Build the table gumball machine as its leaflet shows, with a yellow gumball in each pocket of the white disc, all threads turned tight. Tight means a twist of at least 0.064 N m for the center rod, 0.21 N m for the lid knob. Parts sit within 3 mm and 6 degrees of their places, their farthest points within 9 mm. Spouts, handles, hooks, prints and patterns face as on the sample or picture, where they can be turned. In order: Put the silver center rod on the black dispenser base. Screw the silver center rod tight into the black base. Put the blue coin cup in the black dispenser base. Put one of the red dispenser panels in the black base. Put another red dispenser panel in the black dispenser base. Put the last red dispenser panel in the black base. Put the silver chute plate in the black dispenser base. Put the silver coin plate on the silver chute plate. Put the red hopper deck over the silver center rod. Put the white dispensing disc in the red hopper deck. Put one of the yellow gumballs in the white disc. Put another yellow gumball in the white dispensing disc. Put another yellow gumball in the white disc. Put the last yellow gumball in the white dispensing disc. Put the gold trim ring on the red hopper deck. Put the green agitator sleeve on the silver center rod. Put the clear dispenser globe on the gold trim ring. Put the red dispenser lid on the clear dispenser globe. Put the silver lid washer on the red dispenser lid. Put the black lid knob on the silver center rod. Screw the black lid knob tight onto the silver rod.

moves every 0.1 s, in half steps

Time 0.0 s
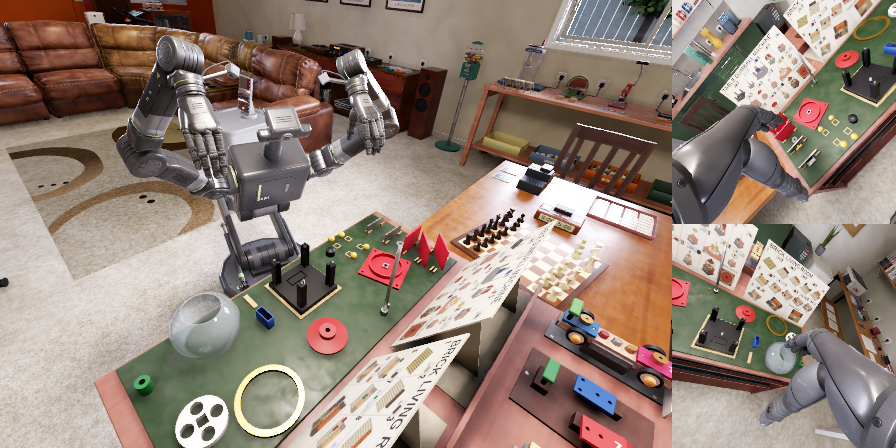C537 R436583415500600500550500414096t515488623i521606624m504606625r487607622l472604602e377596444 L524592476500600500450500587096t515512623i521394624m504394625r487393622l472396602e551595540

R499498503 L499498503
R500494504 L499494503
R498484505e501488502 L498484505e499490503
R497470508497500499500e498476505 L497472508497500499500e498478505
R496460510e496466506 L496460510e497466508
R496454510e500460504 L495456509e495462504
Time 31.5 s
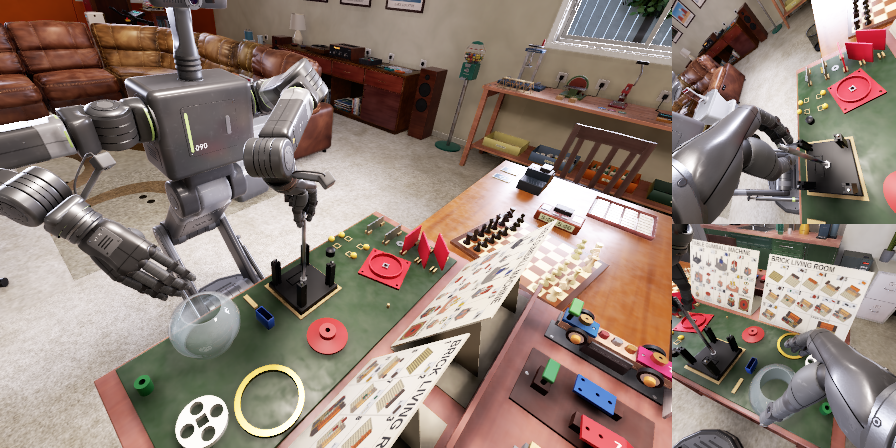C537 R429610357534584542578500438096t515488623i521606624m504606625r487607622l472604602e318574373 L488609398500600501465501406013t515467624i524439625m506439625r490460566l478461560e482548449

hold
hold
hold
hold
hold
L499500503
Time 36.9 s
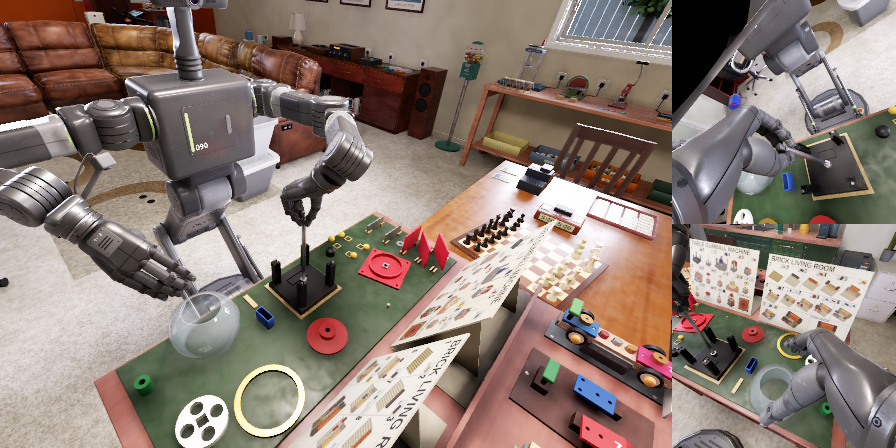C537 R429610357534584543578500438096t515488623i521606624m504606625r487607622l472604602e318574373 L488609397499600500587501451001t515463624i524445625m505449624r490457556l478459551e500567457

L500498504501434497500t500501500i500498500m500497500
L500500506501402497500t500501500i500498500m500497500
L501498508500382500500t500503499i499495500m500494500r500501502l500501501
L501498508500376500500t500504499m500494500r500502504l501503503e576492613
L500496506498376501500t500503500m501495501r500501503l501502505e560474607
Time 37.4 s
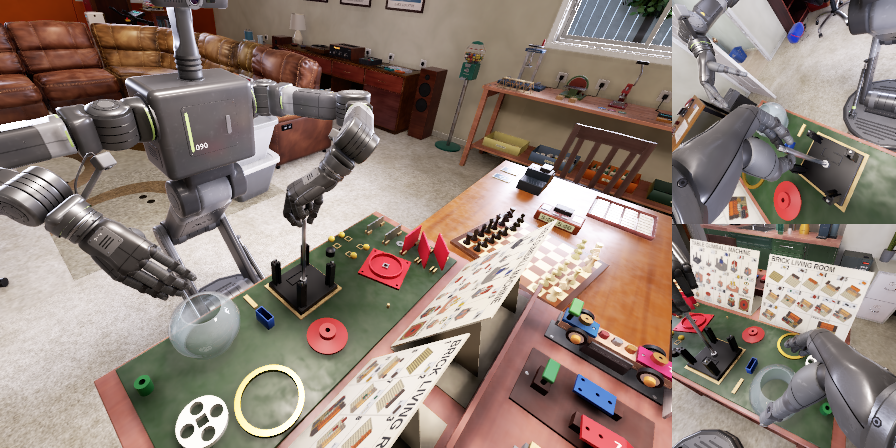C537 R429609357534584543578500438096t515488623i521606624m504606625r487607622l472604602e318574373 L488609398501600500597499524011t515467624i523440625m506442624r490458558l478460552e516566476

L500496504498380501500t500501500r500501506
L498498505498388501500
L499498503498398501500t500499500m500499500r500501505l500500502e508430560
L499498503498408501500r500500502
L499496503498414501500r500500502l500500502
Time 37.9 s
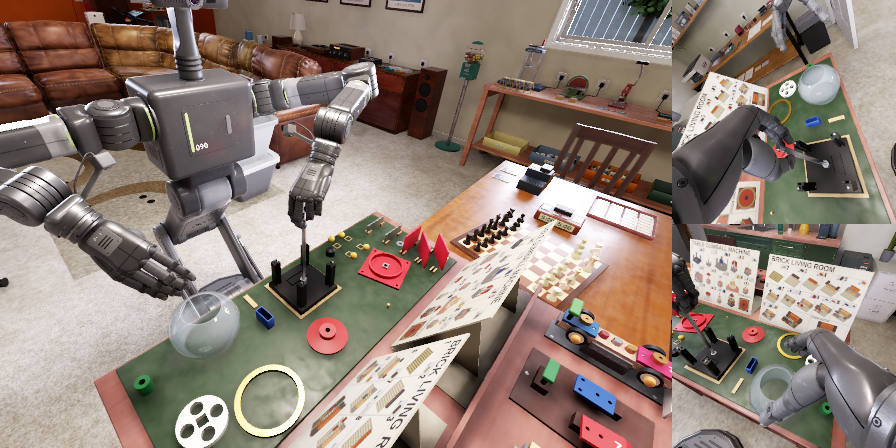C537 R429610357534584542578500438096t515488623i521606624m504606625r487607622l472604602e318574373 L488609398500600500535500594013t515467624i523439625m506439625r490460565l478461557e521553493

L500498504500416500500
L499498503500416500500l501500502
L499498503500416500500e470454476
L498496501498416501500e486496467
L500498500498408501500e484508452
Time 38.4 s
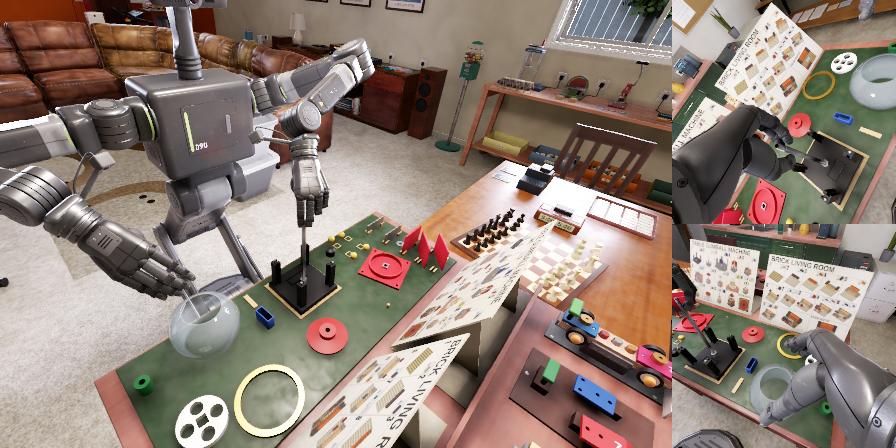C537 R428609357534584542578500438096t515488623i521606624m504606625r487607622l472604602e318574373 L487609398500600500466500594013t515467624i523439625m506439625r490460566l479461560e515539491

L500498500498394501500
L500498500500382500500
L497496499500378500500e428478407
L498498501500378500500
L501498502502376499500
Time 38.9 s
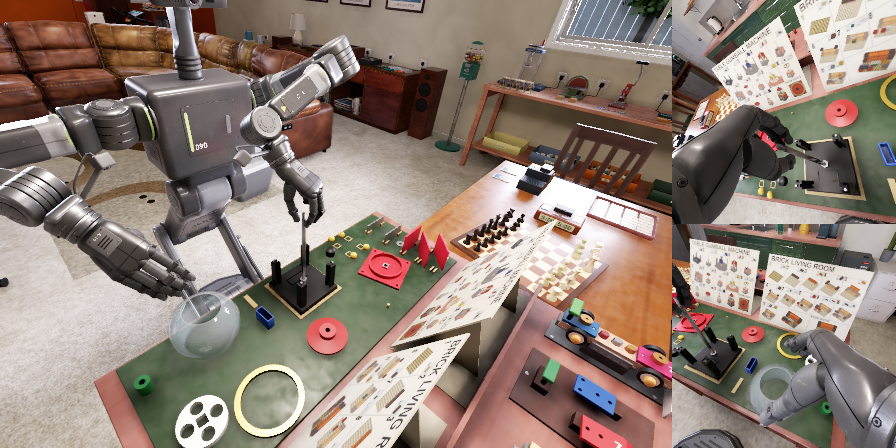C537 R428610357534584543578500438096t515488623i521606624m504606625r487607622l472604602e318574373 L487609398500600499403500524013t515467624i523439625m506439625r490460566l479461560e503537472

L501498502502376499500
L498498501500378500500e458568420
L498500501500378500500e470590430
L502502504501378502500e458564437
L502502504501378502500e433510450
